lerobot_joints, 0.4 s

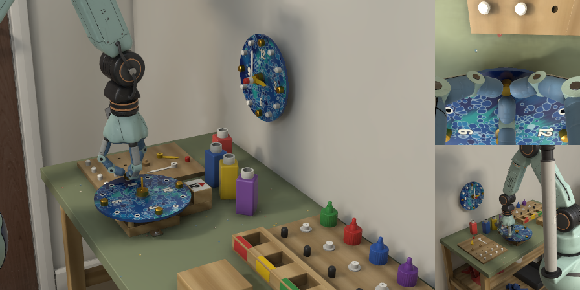R joints -4 22 129 -2 21 35, 355 29 69, 1 0 -100, 87 -49 1, 10, tips 0 -14 133, 11 6 133, -11 6 133. Torso joints 278. Base. Camera -145 -1325 779, 43 81 -41, 88 -47 1
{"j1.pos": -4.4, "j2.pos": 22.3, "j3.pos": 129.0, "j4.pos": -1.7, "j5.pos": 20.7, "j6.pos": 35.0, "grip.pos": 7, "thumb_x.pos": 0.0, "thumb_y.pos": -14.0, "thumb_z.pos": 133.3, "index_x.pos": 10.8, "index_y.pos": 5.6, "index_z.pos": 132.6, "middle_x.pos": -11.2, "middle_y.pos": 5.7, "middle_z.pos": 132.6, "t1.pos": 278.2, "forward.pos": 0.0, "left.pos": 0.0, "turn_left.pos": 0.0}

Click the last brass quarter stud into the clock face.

{"j1.pos": -4.2, "j2.pos": 22.5, "j3.pos": 129.2, "j4.pos": -1.6, "j5.pos": 20.3, "j6.pos": 34.8, "grip.pos": 0, "thumb_x.pos": 0.0, "thumb_y.pos": 4.0, "thumb_z.pos": 118.2, "index_x.pos": -11.3, "index_y.pos": -7.4, "index_z.pos": 111.6, "middle_x.pos": 10.8, "middle_y.pos": -7.3, "middle_z.pos": 111.6, "t1.pos": 278.1, "forward.pos": 0.0, "left.pos": 0.0, "turn_left.pos": 0.0}
